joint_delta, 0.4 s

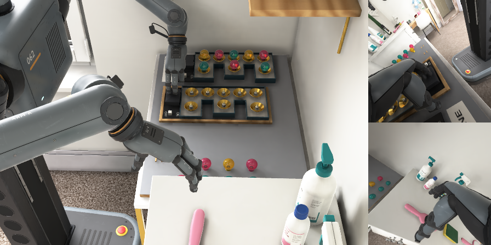R joints 71 111 -58 131 -92 61 -135, 448 -242 1162, -1 -1 -100, 100 0 -1, 96, tips 17 -13 122, 29 106 123, 6 107 125, -18 107 121. L joints -18 83 -14 110 115 -54 -88, 339 386 837, 0 0 -100, -11 99 0, 70, tips 17 -3 123, 27 -89 125, 6 -90 124, -13 -40 66. Torso joints 727. Camera 585 -766 1850, -13 68 -72, 99 15 -3

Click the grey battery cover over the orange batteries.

R500489501493496506502500t500500500i500500500m500500500r500500500 L525474473478479494498501t500500500i500499499m500498501r500500500
